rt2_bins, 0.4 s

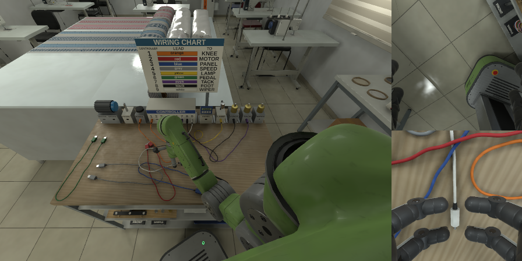R 472 -144 42, 1 -1 -100, 98 -19 1, 16, tips 18 -16 131, 18 16 130, -18 16 131, -18 -16 131. L 299 500 26, 0 0 -100, 38 -93 0, 126, tips 18 74 147, 18 -74 147, -18 -74 147, -18 74 147. Base. Head -30 50. Camera 99 -37 711, 56 -32 -76, -50 -87 0

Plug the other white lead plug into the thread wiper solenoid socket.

0 127 129 125 128 129 125 223 128 128 128 128 128 128 128 128 128 128 128 128 128 128 128 128 128 128 0 128 128 128 128 128 128 128 128 128 128 128 128 128 128 128 128 128
